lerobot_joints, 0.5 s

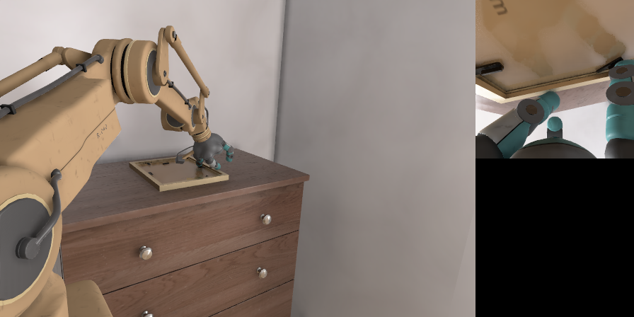R joints -49 70 109 -21 65 3, 646 594 37, 53 11 -84, 51 75 42, 66, tips 0 -5 116, 70 40 120, -40 23 120. Torso joints 163. Camera 71 -307 340, 57 78 -25, 81 -58 5
{"j1.pos": -48.7, "j2.pos": 70.5, "j3.pos": 109.3, "j4.pos": -21.1, "j5.pos": 64.5, "j6.pos": 2.6, "grip.pos": 50, "thumb_x.pos": 0.0, "thumb_y.pos": -4.7, "thumb_z.pos": 116.1, "index_x.pos": 69.6, "index_y.pos": 40.2, "index_z.pos": 119.8, "middle_x.pos": -39.6, "middle_y.pos": 22.8, "middle_z.pos": 119.5, "t1.pos": 162.6}

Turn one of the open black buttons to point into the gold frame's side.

{"j1.pos": -48.6, "j2.pos": 70.9, "j3.pos": 109.5, "j4.pos": -20.9, "j5.pos": 64.7, "j6.pos": 1.1, "grip.pos": 52, "thumb_x.pos": 0.0, "thumb_y.pos": -17.7, "thumb_z.pos": 123.4, "index_x.pos": 62.2, "index_y.pos": 36.4, "index_z.pos": 123.7, "middle_x.pos": -39.8, "middle_y.pos": 23.0, "middle_z.pos": 119.8, "t1.pos": 162.3}
